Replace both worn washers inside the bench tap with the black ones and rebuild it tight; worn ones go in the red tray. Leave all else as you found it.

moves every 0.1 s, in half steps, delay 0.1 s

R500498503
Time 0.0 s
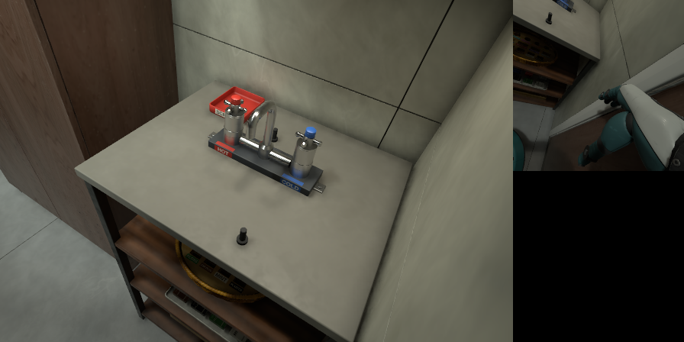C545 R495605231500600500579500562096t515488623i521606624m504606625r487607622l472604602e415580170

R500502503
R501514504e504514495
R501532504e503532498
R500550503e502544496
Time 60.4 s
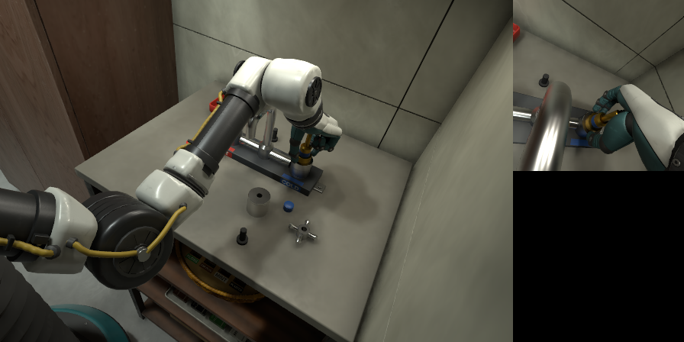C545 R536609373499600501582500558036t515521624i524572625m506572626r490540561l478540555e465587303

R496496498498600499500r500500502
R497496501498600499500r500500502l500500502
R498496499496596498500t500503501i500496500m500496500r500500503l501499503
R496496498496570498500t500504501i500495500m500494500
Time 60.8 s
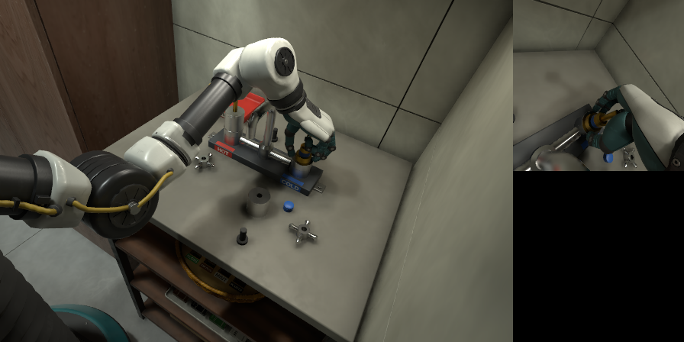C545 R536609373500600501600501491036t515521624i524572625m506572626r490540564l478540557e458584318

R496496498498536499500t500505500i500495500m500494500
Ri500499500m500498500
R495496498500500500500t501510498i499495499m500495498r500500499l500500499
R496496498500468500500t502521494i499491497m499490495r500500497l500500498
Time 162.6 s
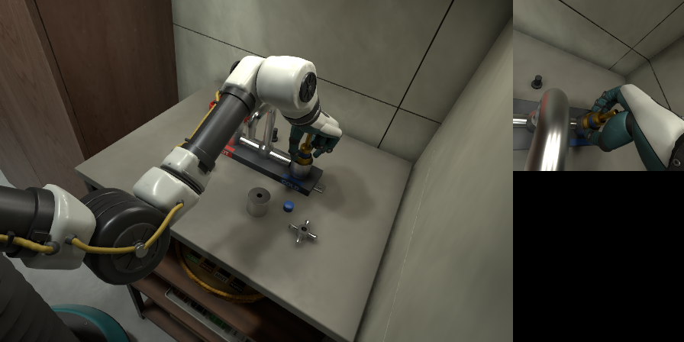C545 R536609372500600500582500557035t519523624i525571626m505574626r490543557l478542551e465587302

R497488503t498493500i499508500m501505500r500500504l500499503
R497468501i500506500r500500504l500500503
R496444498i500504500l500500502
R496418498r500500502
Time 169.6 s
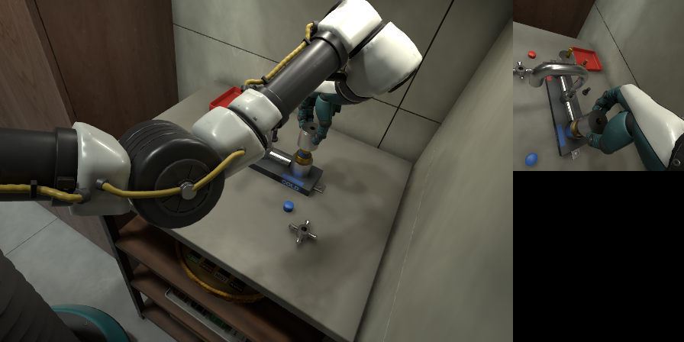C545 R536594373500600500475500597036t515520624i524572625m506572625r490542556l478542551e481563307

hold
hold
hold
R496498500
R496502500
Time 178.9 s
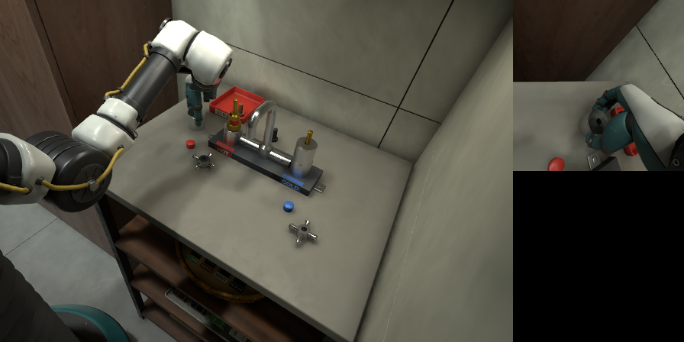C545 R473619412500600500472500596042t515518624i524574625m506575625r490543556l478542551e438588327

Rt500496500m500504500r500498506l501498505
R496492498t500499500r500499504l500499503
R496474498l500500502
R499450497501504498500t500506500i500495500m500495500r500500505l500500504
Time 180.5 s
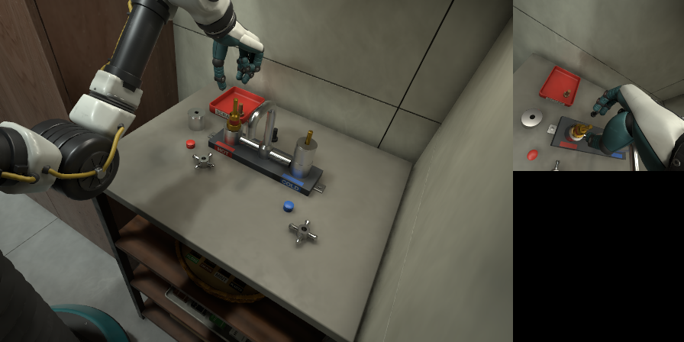C545 R496585396500600500572500569040t515519624i523575626m506575625r490540566l479539560e440585330

R499590497500520500500
R498580499t500506500i500494500m500494500
R498562499t500503500i500498500m500498500
R496544498t501512498i500494499m500494498r500500498l500500498
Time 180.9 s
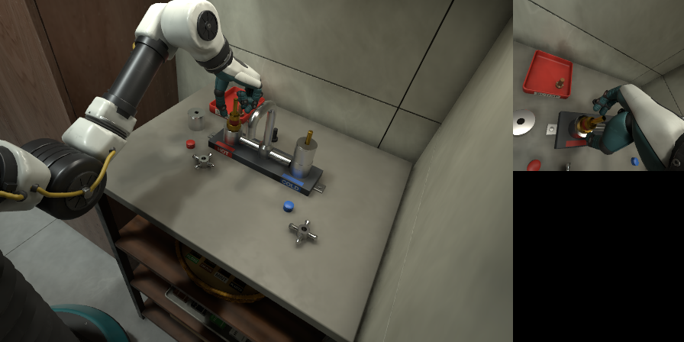C545 R498602395499600500584500555038t515520624i523573626m506573626r490540566l479539560e436591325

R496520498t500504500i500494500m500495500r500499500l501500500
Rt500499501i500495500r500500501
Rt500500501i500499500m500501500r500500501l500500501
Rt501512497i499495498m500496498r500501498l500500499
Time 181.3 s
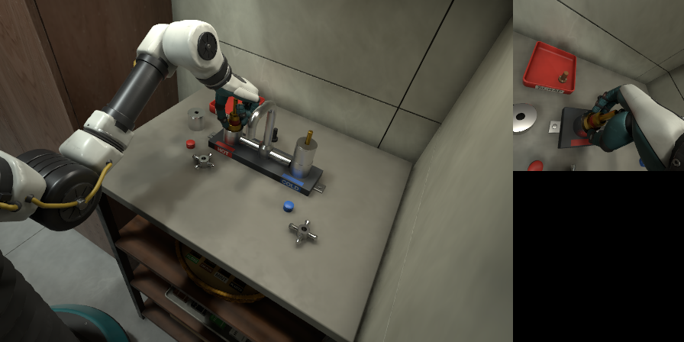C545 R498608395500600500584500555029t515524624i524569626m506568626r490540566l479539559e435593323

Rt502524493i499490497m500492496r500500497l500500497
Rt503527491i499488497m499489496r500500497
Rt503525491r500500497l501501497
Rt503526491i498485496m499487496r500500497
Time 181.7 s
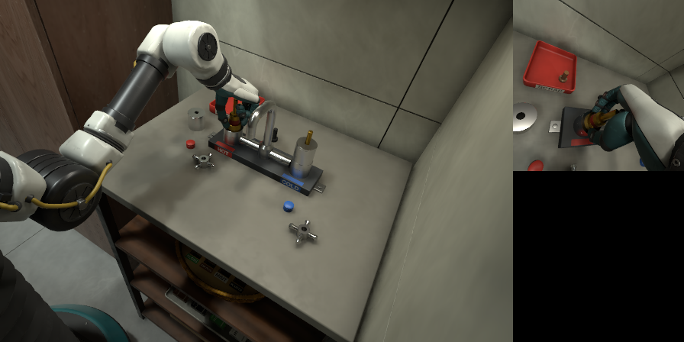C545 R497609395500600500584500555026t515527624i524569625m506567624r490540563l479539557e435593322

Rr500500497l501501498
R497496501500494500500r500500497l500500498
R498496499500482500500
R498496499500474500500t504527490r500501497l500500498
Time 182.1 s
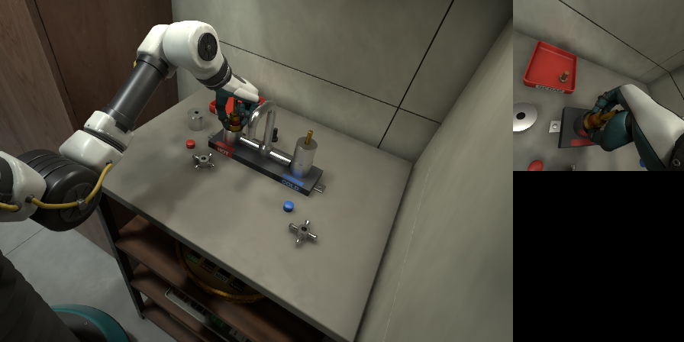C545 R498609395500600500583500556025t514527624i523568625m505566625r490540560l479540554e435593322

R498496499500472500500
R497496501500470500500
R496496500500470500500t500527490m501490496r499501499l500501499
R496496500501470498500
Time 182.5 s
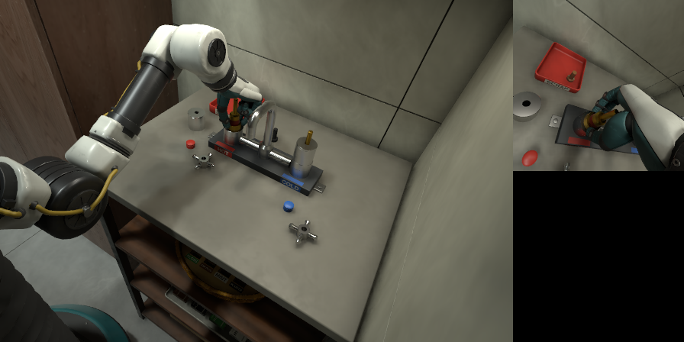C545 R498609395500600500571500571025t519527624i523569625m505565624r490541557l479540552e438594320

R495496502500470500500t496527490m501491496r500501499l500501499
R495496502500470500500
R495496502502468501500t493526490i499484495r500501499
R495496502502468501500
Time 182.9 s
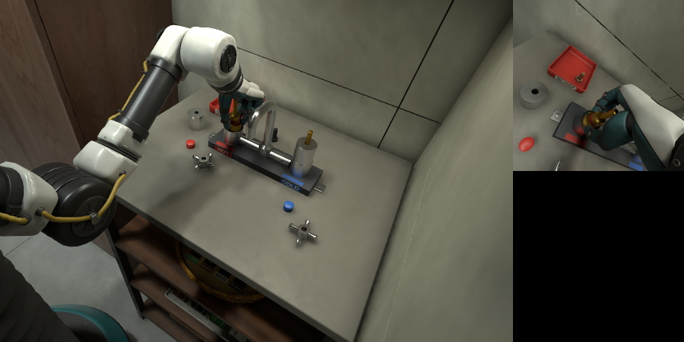C545 R498609395500600499555500583024t522528624i523569625m505564624r490542556l478541551e442594317

R495496502502468501500t491526491m501492497
R495496502500468500500
R495496502500468500500
R496496500499474502500
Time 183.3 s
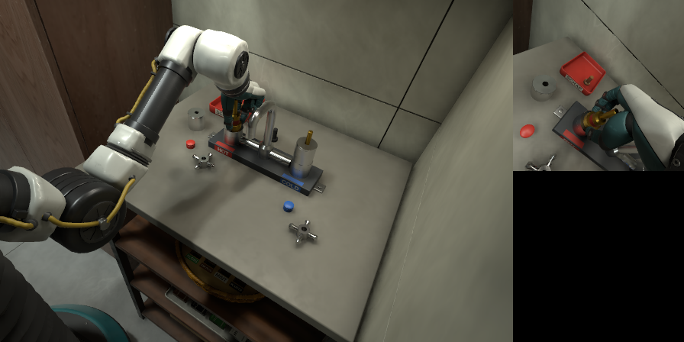C545 R498609395501600500536500593025t518527624i524569625m506565625r490543556l478541551e446593315

R498496499i498486497m500489496
hold
Rt504526491
hold
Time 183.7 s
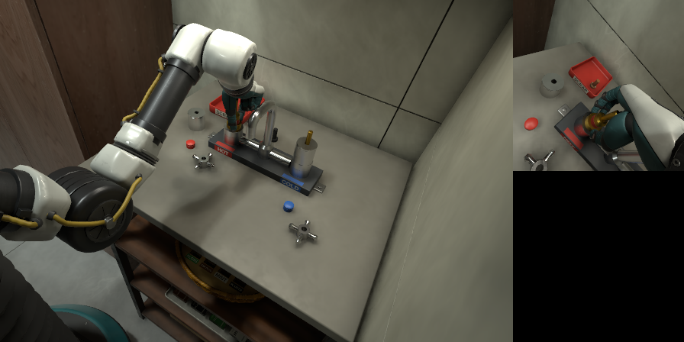C545 R497609395500600500525500597025t510527624i525567625m507567625r490543556l478541551e449592315

R498498499500498500500t506525491i497488496
R498498499500486500500t506524492i497489496m499489496
R496496498500472500500t506522493
R496496500500458500500t505523492
R496498500500448500500t504526491i498486496m500488496
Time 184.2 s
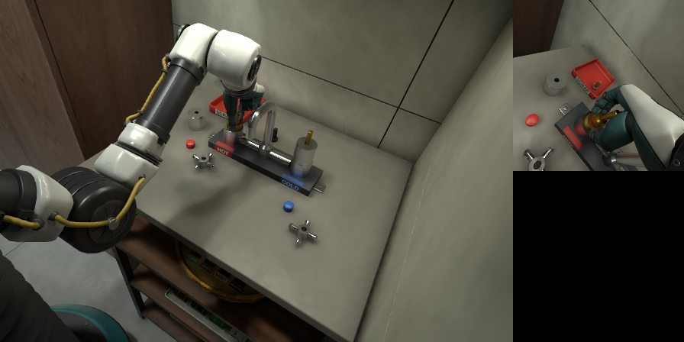C545 R498609395500600500516500599025t513527624i524568625m506567625r490543556l478541551e451591314

R496496500500432500500
R496496498500420500500t504527490
R496498498500414500500
R496496498500416500500t503521494i498489497m500491497
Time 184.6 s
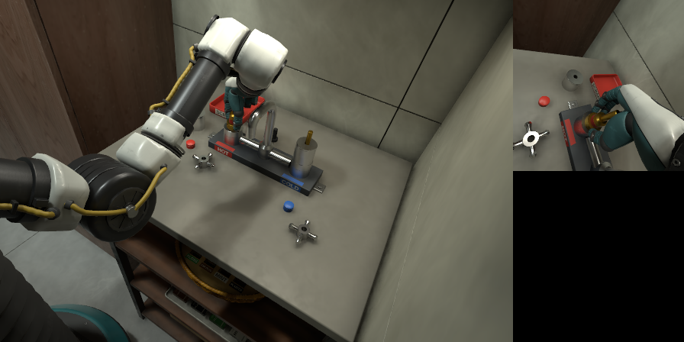C545 R498609395500600500471500596025t514527624i524568625m506567625r490543556l478541551e459584316

R496496500500442500500t501507498i499496499m500497499
R496496500500480500500t500499500i500501500m500501500
R496498498500530500500t499497500i500503500m500504500
R497498497501568498500t499497500i500505500m500505500
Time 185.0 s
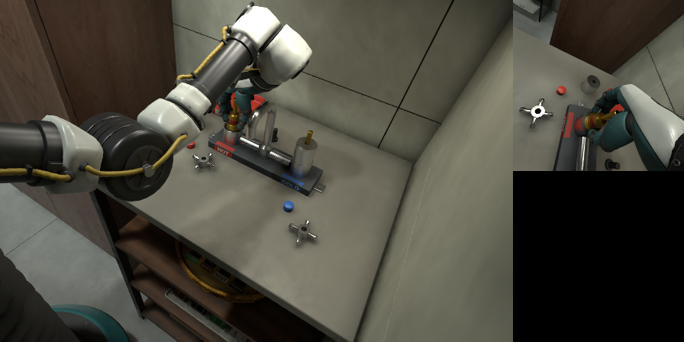C545 R498609396500600500435500576028t514525624i524568625m506567625r490543556l478541551e462574323

R497498497501592498500
R496494500501602498500i500501500
R496496500500606500500t501499500r500498503l501498502
R495496502500608500500r500498506l500498505
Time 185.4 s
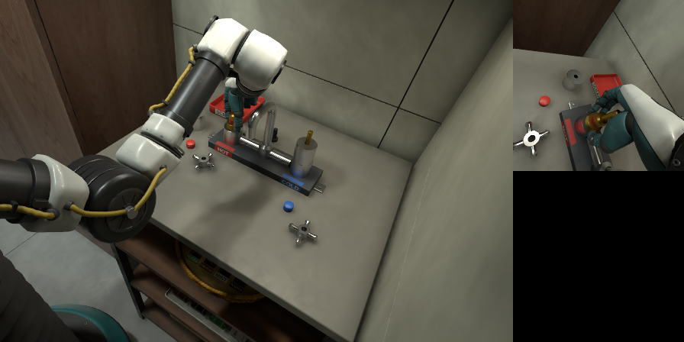C545 R498609395500600499487501599035t513522624i524573625m506572625r490543556l478541551e456588315

R497496501500606500500t502499500r500498506l500498505
R497496501501606498500r500500503l500500502
R498498499499606497500r500500502l501500502
R496498500498608499500i499500500r500500502
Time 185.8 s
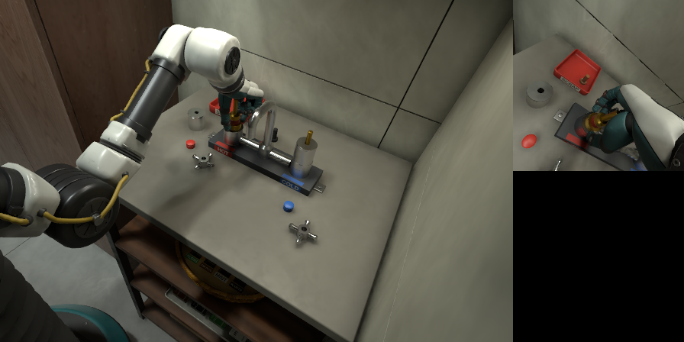C545 R497609395499600500559500581035t515521624i524572625m506572625r490540562l478539556e441594318

R497496501498606499500
R497496501498606499500t500502500i500498500m501499500r500500503l500500503
R497494501498578499500t500504500i500496500m501496500
R498494499498540499500i500496500
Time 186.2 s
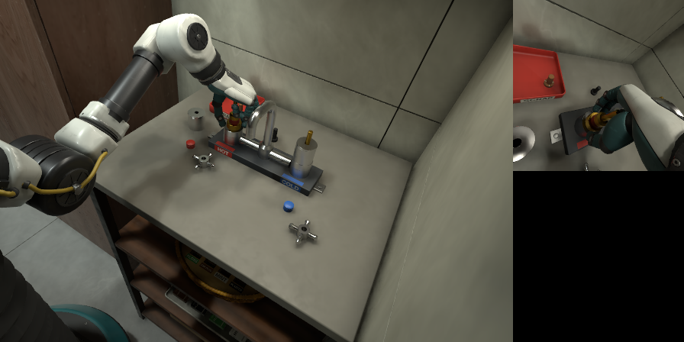C545 R497609396499600501598501518035t515521624i524572625m506572625r490540564l479539558e432590328

R499496497498514499500t500504500i500495500m500496500
R496496498498502499500t500499500i500499500m499500500
R496496498498470499500t501511498i499496499m499496499r500500499l500500498
R496498498500428500500t502522494i498491497m499490496r500500497
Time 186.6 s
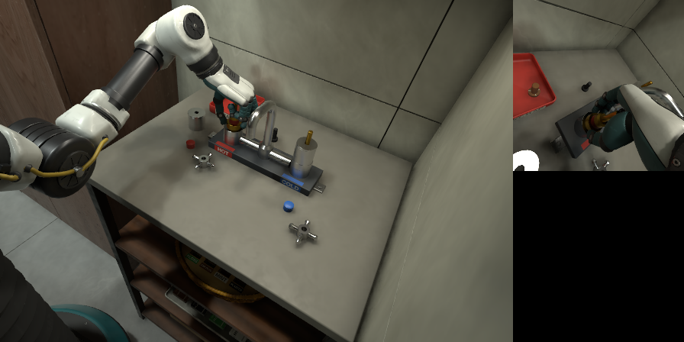C545 R497609396500600500600500500030t515524624i524568626m507569625r490540566l479539560e431587332

R497496497500402500500t502527491i498486496m500487495l501500497
R499496497500396500500r500500497
R499496497500392500500t501526491i499485496m500487495r500500497l501501497
R498496499502392501500r500500497
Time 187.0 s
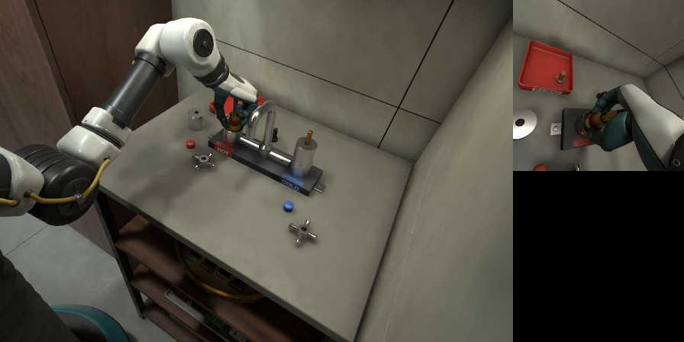C545 R497609395500600499583501556026t516527624i523568625m506568625r490540563l479539557e435593323

R498496499502394501500r500500497l500500498
R498496499502392501500t500526491r500500497l500500498
R498496499500394500500
R500496500500392500500r500501498l500501498
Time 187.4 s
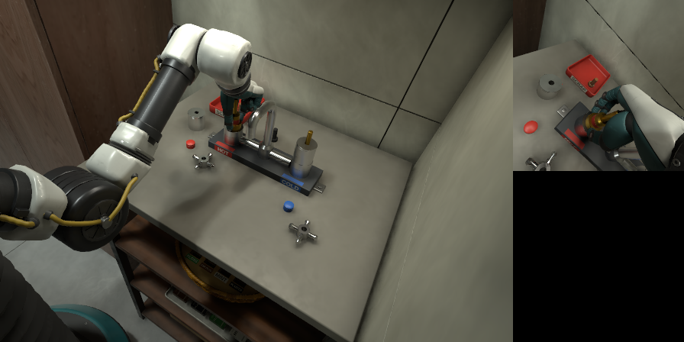C545 R497609395500600499522501598026t516527624i524567625m506568625r490540559l479540554e449592315

R500496500502394501500
R500496500501398503500t501525491i498487496m500488496
R500496500501420503500t500512497i499494499m500494499
R498496499502456501500t500499500i499500500m499500500r500499501l500499501
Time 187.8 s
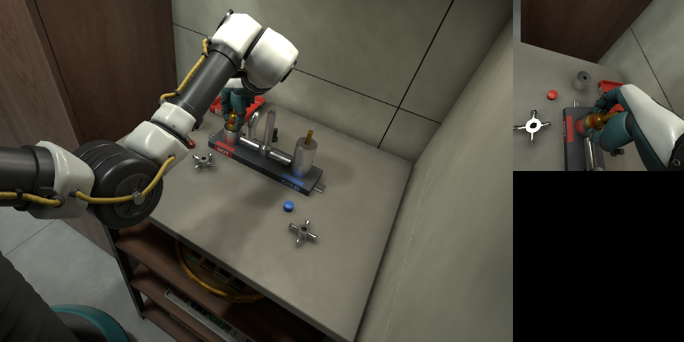C545 R497609395501600499450501587026t516527624i525567625m506568625r491541557l479541552e461580319

R498496499500506500500t500498500i500502500m500502500
R496498498500554500500t499497500i500504500m500504500
R496498498500586500500
R495496498500598500500
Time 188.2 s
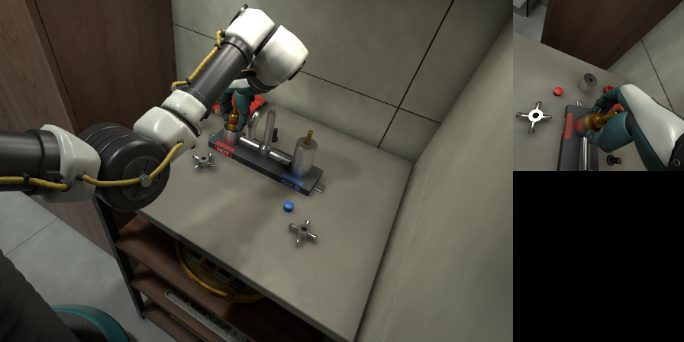C545 R498609396500600500448500586031t516523624i524570625m506570625r491540558l478540553e461579320

R496494500500604500500t500499500r500500502l500500502
R496496500500606500500r500500503
R496498500500606500500t499499500i499500500r500499503
R496498500500606500500r500500502l500500502
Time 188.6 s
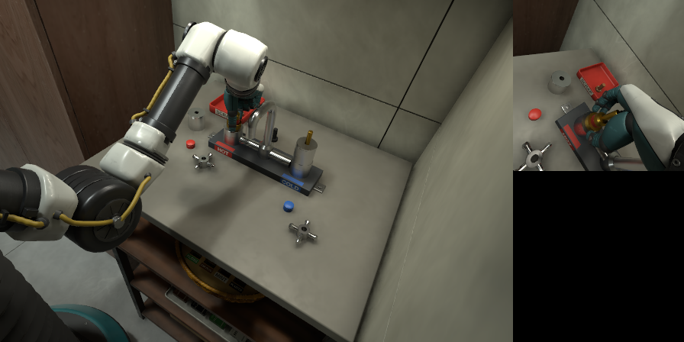C545 R497609395500600500518500598035t516522624i524572625m506572625r491540560l478540555e450592314

R497498501498606499500r500500502
R497498501498608499500r500500502
R497496501498608499500r499501504l501499503
R496498500498606499500
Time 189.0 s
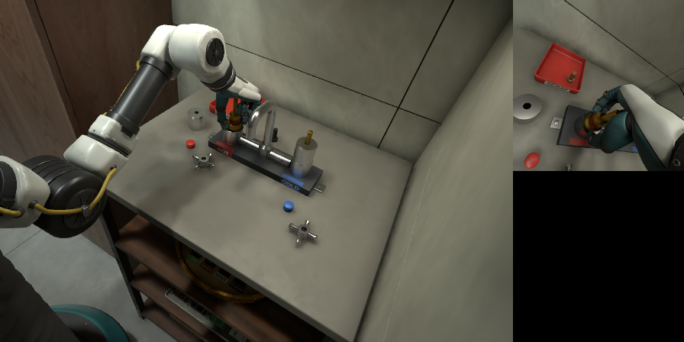C545 R497609395499600501580500560035t515521624i523572625m506572625r491539563l478540556e436594322

R497496501498592499500t500505500i500495500m500495500
R497496501496556498500l500500501
R497496501498524499500i500495500m500495500
R496496498i500498499m500498499
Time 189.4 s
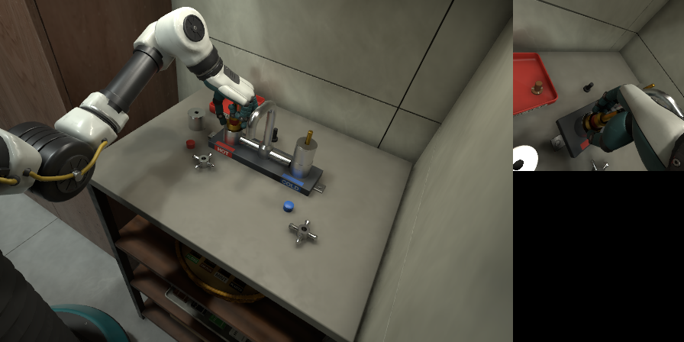C545 R497609396500600500600500503030t515524624i524569626m506569626r490540566l479539559e431587331

Rt502513496i499494498m500494497r500500498l500501499
Rt503524493i499489497m499489496r500500497l501500497
Rt503527491i498487496m499486495l501501497
R496496498498496499500i498487496r500500497
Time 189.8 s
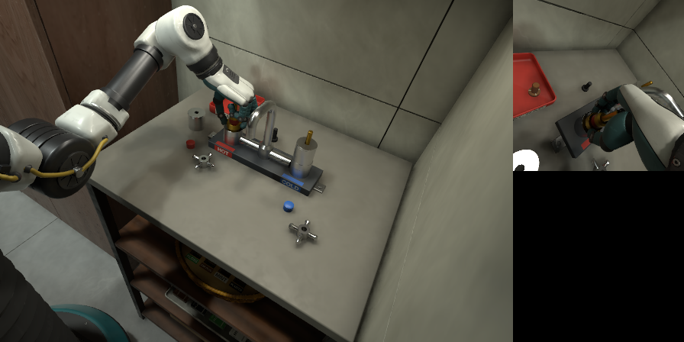C545 R497609396500600500600500500027t515526624i524567625m506568625r490540565l479539558e431587332

R498496499500466500500t503526491i498486496m500486495r500500497l501501498
R498496499500426500500l500500498
R497496497500402500500r500500497l500500498
R497496497500394500500
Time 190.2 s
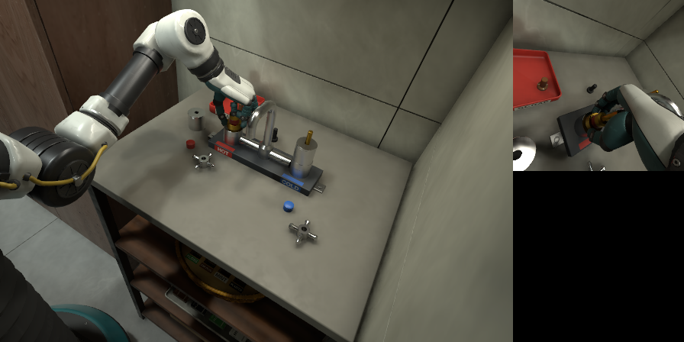C545 R497609396500600500597500524026t516527624i524567625m506568625r490540561l479540555e432590328

R498496499500394500500t501526491r500501497l500501498
R498496499502394501500
R498496499502394501500
R498496499500392500500r500501498l500501498
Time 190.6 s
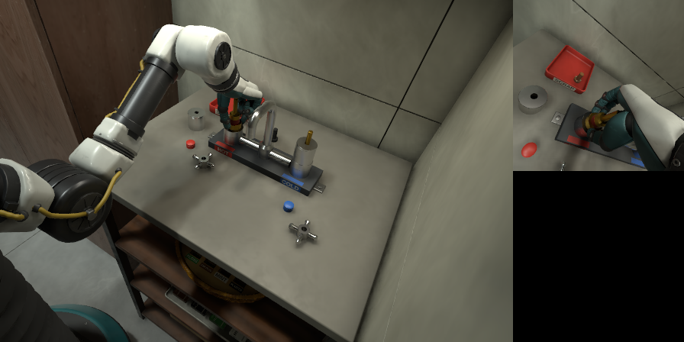C545 R497609395500600499555500584026t516527624i524567625m506568625r490541558l478541553e442594318

R498496499500392500500
R498498499499392502500
R498498499501396503500r500501499
R498496499501400503500t501524492i498488496m500488495
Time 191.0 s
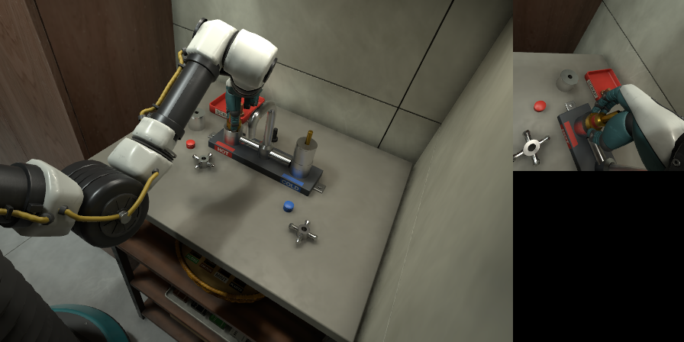C545 R497609395501600499482501598026t516527624i524567625m506567625r490542556l478542551e456587315

R498496499501424503500t500511497i499494498m500494498
R498496499500460500500t500499500i500501500m500501500r500499500
R496496498500514500500t500498500i500503500m500503500
R496498498500558500500t499497500i500504500m500505500
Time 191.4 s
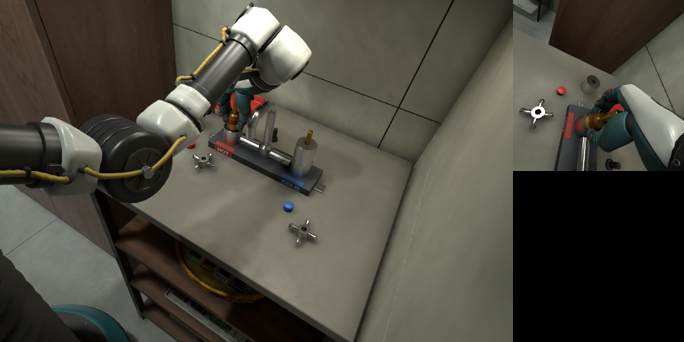C545 R498609396500600500435500576028t516525624i524567625m506568625r490542556l478542551e462574323

R497498497500588500500
R496496498500600500500t500498500m500501500r500500501l500500501
R496496500500604500500t500499500r500499504l500499501
R496496500500606500500r500499503l501498505
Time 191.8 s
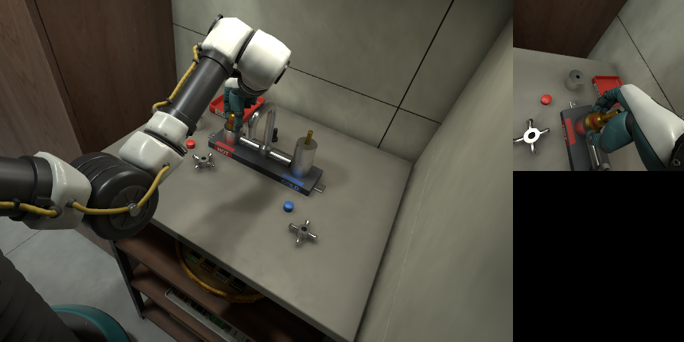C545 R498609395500600500482500598035t516522624i524571625m506572625r490541556l478542551e457587315

R496496500499606497500t499500500r500499506l500499503
R497496501499606497500i500501500m500501500l501499505
R496498500498608499500l501499504
R497498501498606499500r500500502l501499504
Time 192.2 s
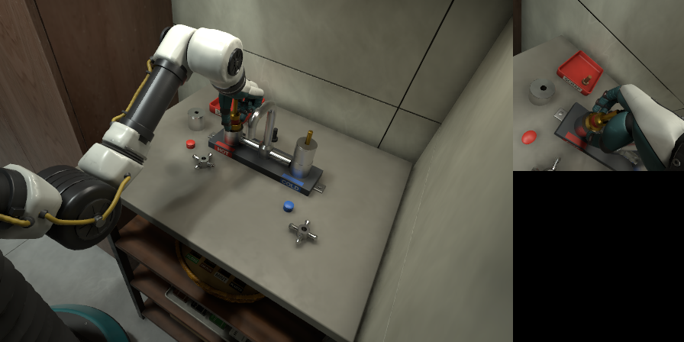C545 R497609395500600500554500584035t515522624i524572625m506572625r490540562l478540555e442594317

R497498501498608499500r500500502l500500502
R497498501498606499500r500500502l500500501
R497496501498588499500t500504500i500496500m500495500
R498494499498552499500
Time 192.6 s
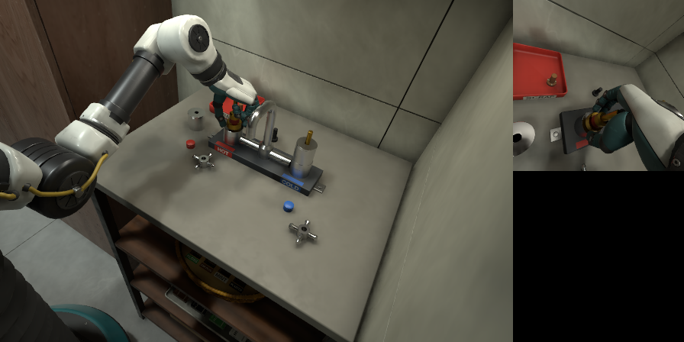C545 R497609396499600501597501524036t515522624i524572625m506572625r490540565l479539559e432590328

R496496498498520499500t500504500i500496500m500495500
R496496498t500499500i500496500m500501500
R496496498498482499500i500501500m500499500
R496496498500442500500t501509498i499497499m500494498r500500499l500500499
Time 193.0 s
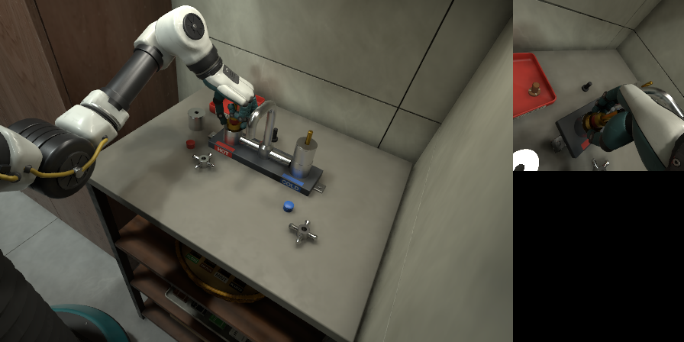C545 R497609396500600500600500500030t515524624i524568625m506569626r490540566l479539559e431587332

R496498498500408500500t502519496i499492498m499490497r500500497l500500497
R499496497500394500500t501517496i499492498l501500497
R498496499500394500500t500518495i499491498m500490497r500500497
R498496499500394500500t500520494i498489498m500489496r500500497l501501498
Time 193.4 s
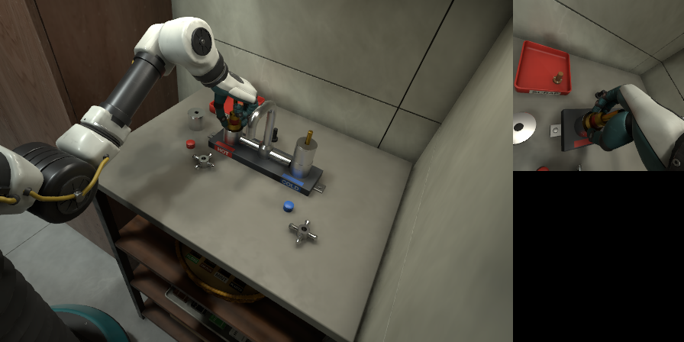C545 R497609395500600499586501552027t516527624i524568625m506568625r490540563l479539557e434593323

R498496499502394501500t500523492i498488497m500488495l500500498
R498496499502392501500t501526491i498487496m500487495r500500497l500500498
R498496499502394501500i499488496l500500498
R498496499500394500500r500501497l500501498
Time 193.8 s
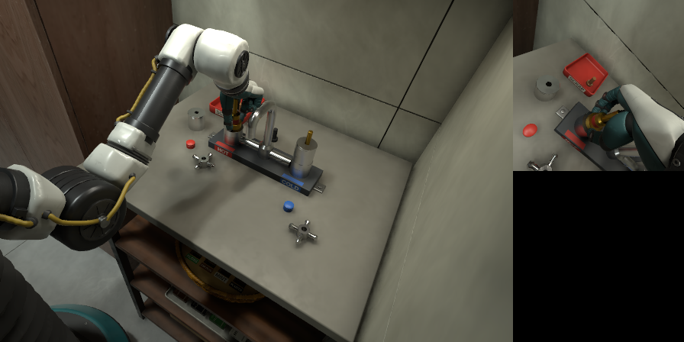C545 R497609395500600499527500596026t516527624i523567625m506568625r491540560l479539554e448593315

R498496499500394500500l500501498
R500496500499396502500
R498496499501412503500t500516495i499493498m499492497
R498496499502446501500t500503500i500499500m500499500r500500501l500500501
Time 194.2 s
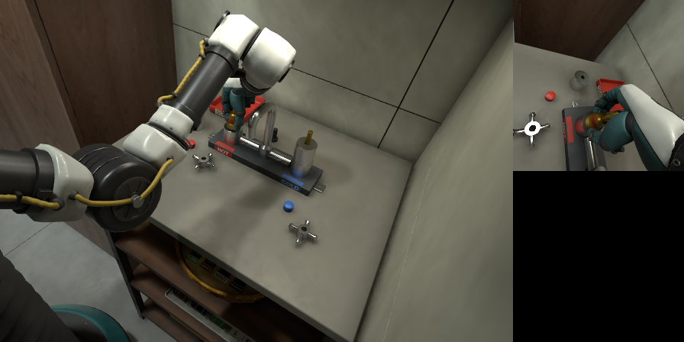C545 R498609395501600499454501589026t516527624i524567625m507568625r491541557l479541552e460581319

R498496499502492501500t500498500i500502500m500502500
R496496498500542500500t499497500i500504500m500504500
R496498498500578500500
R495498498500596500500
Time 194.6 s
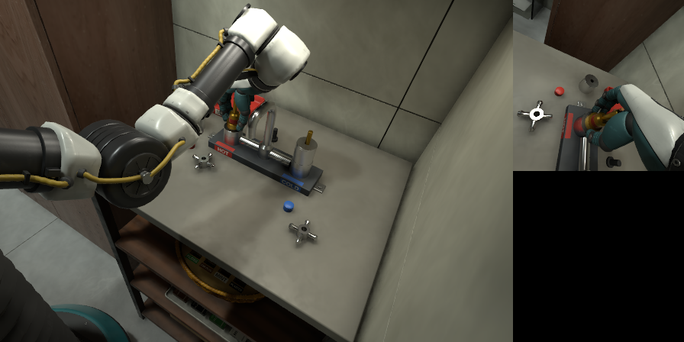C545 R498609396500600500445500583031t516524624i524569625m506570625r491541558l478541553e462578320

R496496500500602500500t500498500r500500502l500499502
R496496500500606500500r500500504l500499504
R496498500500606500500t500499500
R496498500498606499500l501499504
